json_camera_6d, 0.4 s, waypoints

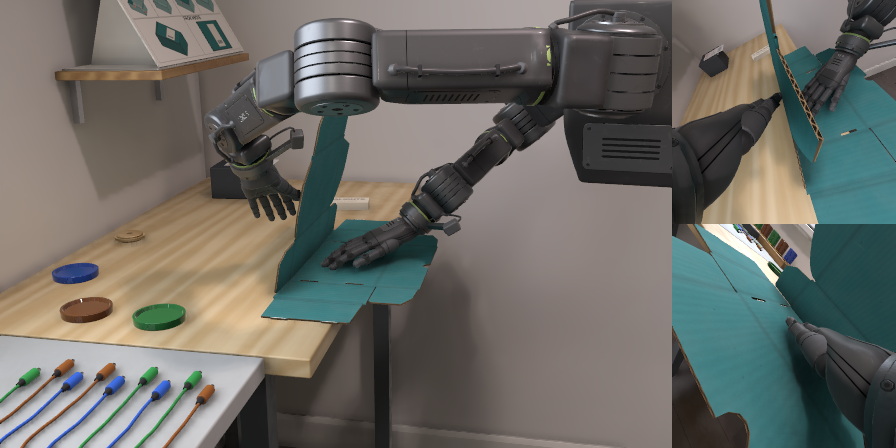R 66 99 1353, -20 95 23, -96 -14 -25, 25, tips 46 87 63, 22 120 82, 4 130 84, -15 121 82, -34 103 71. L -79 9 1227, 27 96 10, -4 11 -99, 24, tips 47 -87 62, 22 -120 82, 4 -129 86, -15 -121 82, -34 -104 70. Base. Camera 1221, -3 -96 -28
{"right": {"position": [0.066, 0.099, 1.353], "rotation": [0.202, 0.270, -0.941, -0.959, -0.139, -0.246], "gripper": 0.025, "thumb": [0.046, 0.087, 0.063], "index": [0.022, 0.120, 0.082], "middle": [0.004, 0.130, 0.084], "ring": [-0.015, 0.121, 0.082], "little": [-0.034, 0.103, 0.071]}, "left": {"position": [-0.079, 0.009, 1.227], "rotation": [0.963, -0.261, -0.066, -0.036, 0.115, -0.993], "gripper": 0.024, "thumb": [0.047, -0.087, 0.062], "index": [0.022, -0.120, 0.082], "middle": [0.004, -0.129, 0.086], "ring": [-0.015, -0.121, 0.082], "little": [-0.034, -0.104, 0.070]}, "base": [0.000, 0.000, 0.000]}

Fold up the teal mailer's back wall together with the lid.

{"right": {"position": [0.071, 0.112, 1.357], "rotation": [0.211, 0.265, -0.941, -0.969, -0.068, -0.237], "gripper": 0.011, "thumb": [0.046, 0.087, 0.063], "index": [0.023, 0.110, 0.091], "middle": [0.008, 0.112, 0.100], "ring": [-0.016, 0.110, 0.092], "little": [-0.034, 0.103, 0.072]}, "left": {"position": [-0.134, 0.015, 1.248], "rotation": [0.993, -0.091, 0.076, 0.099, 0.282, -0.954], "gripper": 0.026, "thumb": [0.047, -0.087, 0.062], "index": [0.023, -0.120, 0.082], "middle": [0.004, -0.130, 0.085], "ring": [-0.015, -0.122, 0.082], "little": [-0.034, -0.104, 0.070]}, "base": [0.000, 0.000, 0.000]}
